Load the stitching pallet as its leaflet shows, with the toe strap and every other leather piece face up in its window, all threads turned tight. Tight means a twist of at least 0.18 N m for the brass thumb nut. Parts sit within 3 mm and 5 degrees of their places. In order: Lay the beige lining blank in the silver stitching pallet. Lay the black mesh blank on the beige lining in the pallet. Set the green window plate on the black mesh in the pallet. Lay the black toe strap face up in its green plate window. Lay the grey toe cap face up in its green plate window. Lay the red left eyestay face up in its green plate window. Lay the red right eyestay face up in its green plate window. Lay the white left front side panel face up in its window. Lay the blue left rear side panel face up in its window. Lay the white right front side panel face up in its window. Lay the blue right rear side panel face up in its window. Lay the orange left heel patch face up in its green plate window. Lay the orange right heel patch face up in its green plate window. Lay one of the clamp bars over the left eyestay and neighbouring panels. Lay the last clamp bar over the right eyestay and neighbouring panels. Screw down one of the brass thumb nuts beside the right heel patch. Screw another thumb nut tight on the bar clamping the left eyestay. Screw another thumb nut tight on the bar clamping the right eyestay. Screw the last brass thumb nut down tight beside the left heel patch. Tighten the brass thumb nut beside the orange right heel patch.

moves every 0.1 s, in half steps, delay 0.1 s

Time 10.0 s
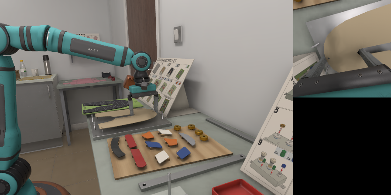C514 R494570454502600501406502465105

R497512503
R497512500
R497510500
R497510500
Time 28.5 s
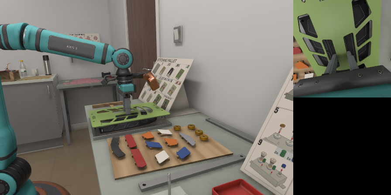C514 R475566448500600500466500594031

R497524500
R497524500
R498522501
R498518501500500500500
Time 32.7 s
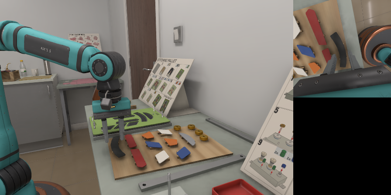C514 R471569387500600500404500473037

R496528498
R497520500
R497512500
hold
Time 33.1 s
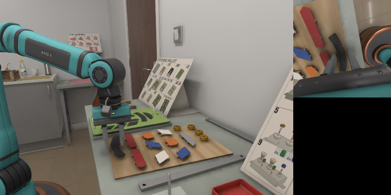C514 R471574387500600500404500473037

hold
hold
hold
R497498500498500501484
hold
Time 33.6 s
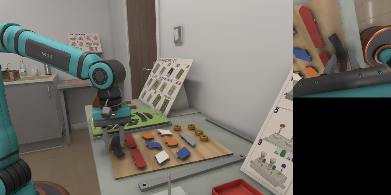C514 R471575387500600500404500473037

hold
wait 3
R498490501
R500480503500506500500
R501456514500534500500
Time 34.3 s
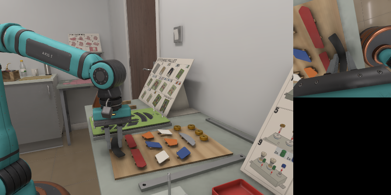C514 R471575387500600500404499472024

R504438527500568500500
R512434550500596497500
R519444570500610497500
R524458586500614497500
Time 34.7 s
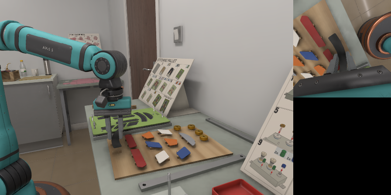C514 R472567391499600499400499502024

R526472595502616499500
R527482599502616499500
R527490599502616499500
R527496602502618499500
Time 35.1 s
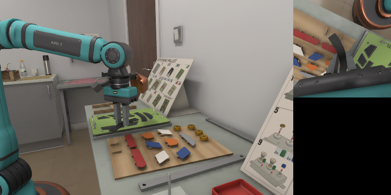C514 R476561405499600499422500563024

R527498602502618499500
R528498601500618500500
R527496599500618500500
R527498599499618498500
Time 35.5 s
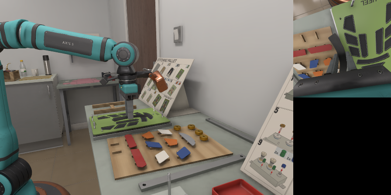C514 R481561422499600500478500598024

R526500601499618498500
R528504601500616497500
R527510599502616499500
R526520595502614499500
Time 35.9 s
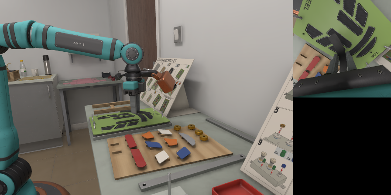C514 R486562438500600500543501590024

R523530585500610500500
R517536561500588500500
R509536536500564500500
R501524517
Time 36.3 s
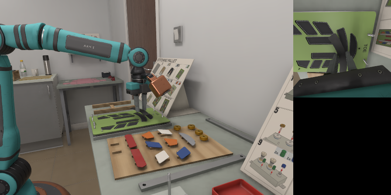C514 R491566452500600500587500549024

R498510507502516499500
hold
R498498501500502500500
hold
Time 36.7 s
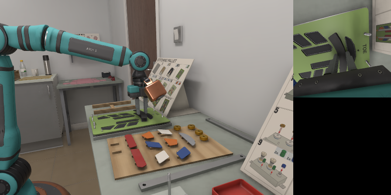C514 R491569454500600500594500535024

hold
R497504500
R497512500500502500500
R497514500
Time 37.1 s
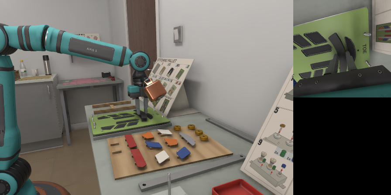C514 R491570454500600500594500535024

R497514500
R497508500
R497504500
hold
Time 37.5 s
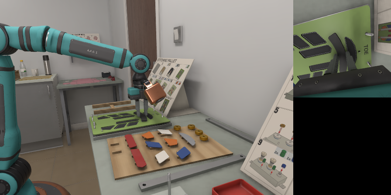C514 R491572454500600500594500534024

hold
hold
R497498500500500500510
hold
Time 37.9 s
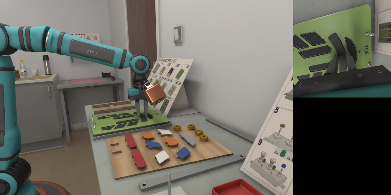C514 R491572454500600500594500534025

hold
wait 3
R500482500
R502466496
R515448475
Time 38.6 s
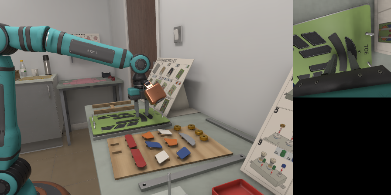C514 R491572454500600500594500534034

R533438449500502500500
R553446423
R563460407500504500500
R570476396
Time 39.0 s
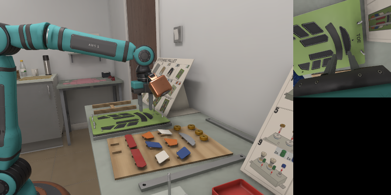C514 R497563445499600500594500533034

R572486392499504498500
R572494392499504498500
R572496392
R572498392
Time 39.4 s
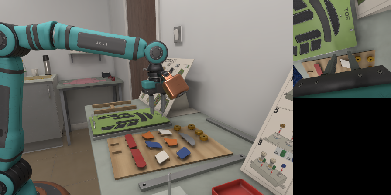C514 R509561428500600501595500531034

R573498391500504500500
R573500391
R573504391499504498500
R570516396
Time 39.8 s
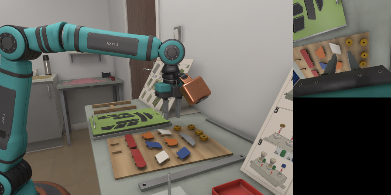C514 R522561410499600501596500530034

R565526405499502498500
R547534428
R529536456
R512524480499502498500
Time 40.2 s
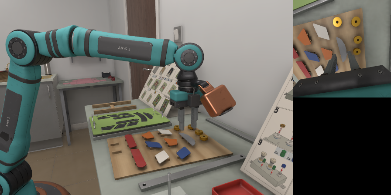C514 R532566395500600501596500529034

hold
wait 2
R497498500
hold
R497504500500500500504
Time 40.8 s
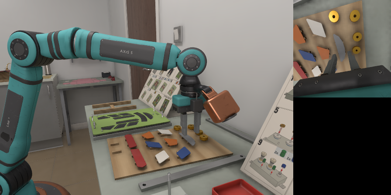C514 R533569394500600500596500528034

R496516498
R496526498
R497528500
R497522500
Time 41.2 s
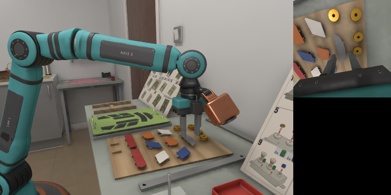C514 R533571394500600500596500528038

R497514500
R497508500
hold
hold
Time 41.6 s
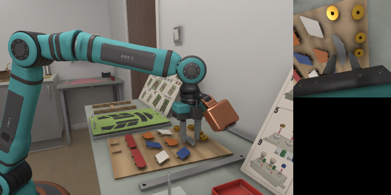C514 R533574394500600500596500528038

hold
hold
R498494501
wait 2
R497496500
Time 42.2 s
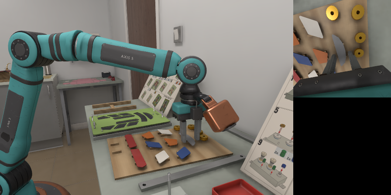C514 R533575394500600500596500528038

hold
hold
R497498500500500500484
hold
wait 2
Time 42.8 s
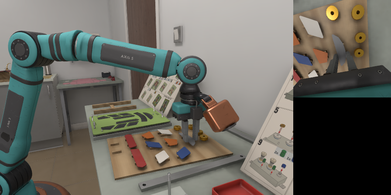C514 R533575394500600500596500528025

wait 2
R497494500
R497484503
R489456515
R480430532
R464424560500498500500
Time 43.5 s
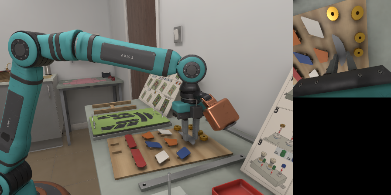C514 R533573394500600500596500528025

R450438585500496500500
R440458604
R436476612500496500500
R435486613500496500500
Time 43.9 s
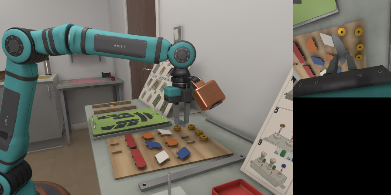C514 R526563406500600500596500529025

R435492616
R432496615500496500500
R432496615
R432500615503496500500
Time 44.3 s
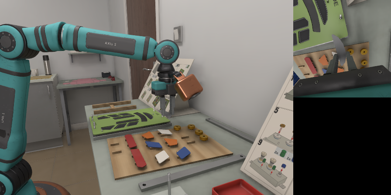C514 R516561425500600500595500531025

R433506614503496500500
R438518610
R443530601500496500500
R457536574
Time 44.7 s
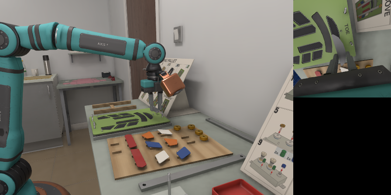C514 R506562443500600500594500533025

R471536544
R485526520
hold
hold
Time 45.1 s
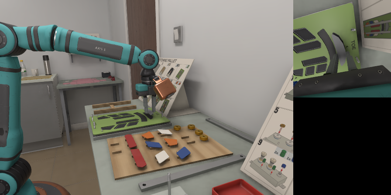C514 R500569453500600500594500534025

hold
hold
R498506501
R498512501
R497516500
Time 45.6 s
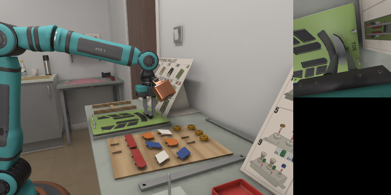C514 R500569453500600500594500534025

R497514500
hold
R497506500
hold
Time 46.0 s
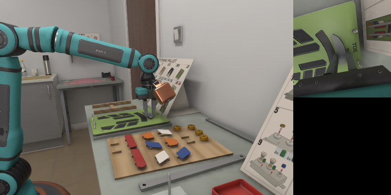C514 R500572453500600500594500534025

hold
hold
hold
R498496501500502500510
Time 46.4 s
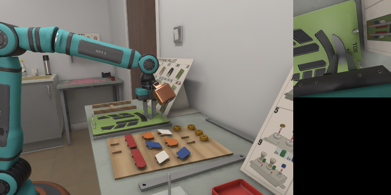C514 R500573453500600500594500534025

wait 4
R497498500
hold
hold
R497484500500492500500
